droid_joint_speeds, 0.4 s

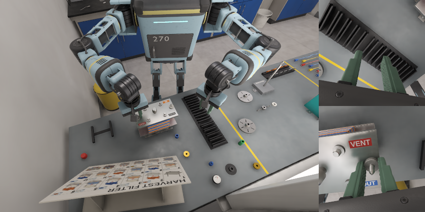R joints 108 28 -86 78 87 -93 25, 572 -164 152, -2 -1 -100, 43 -90 0, 22. L joints 103 30 -78 89 83 -98 13, 538 153 162, 1 0 -100, -70 -72 -1, 33. Torso joints 450. Base. Camera 916 -37 726, -57 -3 -82, -1 100 -4

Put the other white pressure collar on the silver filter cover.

[0.00, 0.00, 0.00, 0.00, 0.00, 0.00, 0.00, 0.70, 0.00, 0.00, 0.00, 0.00, 0.00, 0.00, 0.00, 0.70, 0.000, 0.000, 0.000, 0.000]
